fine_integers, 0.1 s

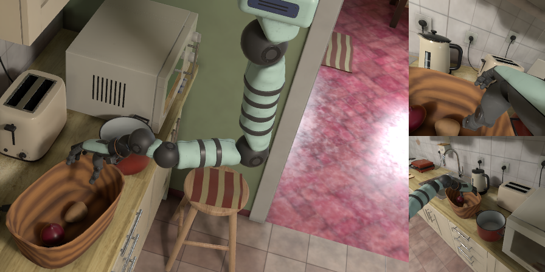R 421 92 169, 29 23 -93, 90 -40 19, 75, tips 15 2 125, 25 92 126, 5 92 125, -15 92 122, -38 92 108. Camera -22 1228 1460, 7 -74 -67, -96 -23 15
42076,9237,16886,-25420,-17015,-5901,7493,1513,205,12463,2457,9153,12574,500,9244,12528,-1486,9249,12173,-3758,9222,10759

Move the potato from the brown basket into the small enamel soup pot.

41741,11516,13342,-26099,-17092,-4745,7517,1521,176,12461,2468,9169,12573,500,9260,12529,-1516,9284,12177,-3809,9312,10752
